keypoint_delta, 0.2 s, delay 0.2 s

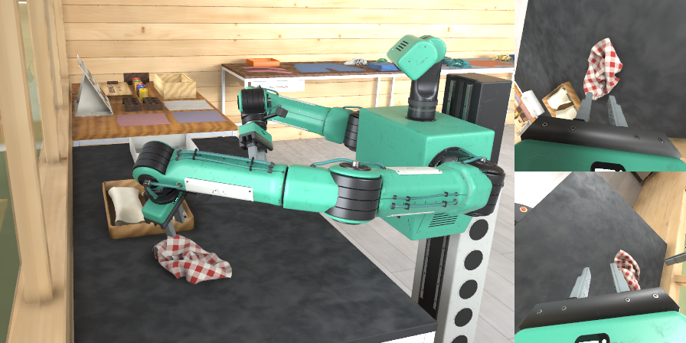R 16 458 1303, 10 78 -62, -47 -51 -72, 38. L -170 497 1050, 8 85 53, -39 51 -76, 29. Base. Camera 649, 1 33 94, 100 -2 0

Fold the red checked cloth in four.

R497503517516489487503492494 L501510487506497506487491510 B500500500
